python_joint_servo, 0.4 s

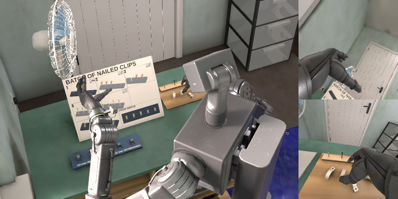R joints -19 34 24 99 28 -48 58, 426 -515 59, 41 26 -87, 52 -85 0, 30, tips 12 10 105, 12 68 106, 5 36 62, -9 34 56, -18 33 50. L joints 40 32 -25 135 29 -46 100, 483 35 525, 28 -96 -5, -89 -24 -38, 81, tips 13 10 103, 18 -89 104, 3 -89 105, -11 -90 102, -24 -88 86. Torso joints 760. Base. Camera -256 835 1550, 38 -58 -72, -86 -51 -4
right.servo_j([-0.338, 0.598, 0.426, 1.733, 0.481, -0.836, 1.015])
right.gripper.move(0.030)
right.move_thumb(0.012, 0.010, 0.105)
right.move_index(0.012, 0.068, 0.106)
right.move_middle(0.005, 0.036, 0.062)
right.move_ring(-0.009, 0.034, 0.056)
right.move_little(-0.018, 0.033, 0.050)
left.servo_j([0.701, 0.563, -0.435, 2.360, 0.500, -0.810, 1.739])
left.gripper.move(0.081)
left.move_thumb(0.013, 0.010, 0.103)
left.move_index(0.018, -0.089, 0.104)
left.move_middle(0.003, -0.089, 0.105)
left.move_ring(-0.011, -0.090, 0.102)
left.move_little(-0.024, -0.088, 0.086)
torso.move(0.760)
base.move(0.000, 0.000, 0.000)

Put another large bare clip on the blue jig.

right.servo_j([-0.306, 0.562, 0.385, 1.648, 0.442, -0.761, 0.996])
right.move_middle(0.005, 0.037, 0.062)
right.move_little(-0.018, 0.033, 0.049)
